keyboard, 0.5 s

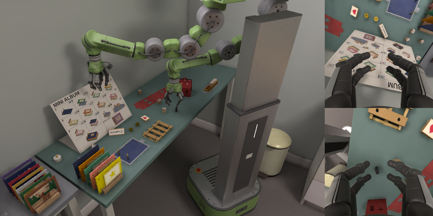R 55 834 1275, 0 100 1, -96 0 27, 39, tips 18 -27 146, 18 28 147, -18 27 147, -18 -27 147. L -350 630 1146, 0 100 0, -35 0 -94, 39, tips 18 28 147, 18 -28 147, -18 -28 147, -18 28 147. Base. Camera 925, -1 56 83, 100 2 0

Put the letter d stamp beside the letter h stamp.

R> a6 f3 w4 L> a8 f5 w5 B 64 31 5.8
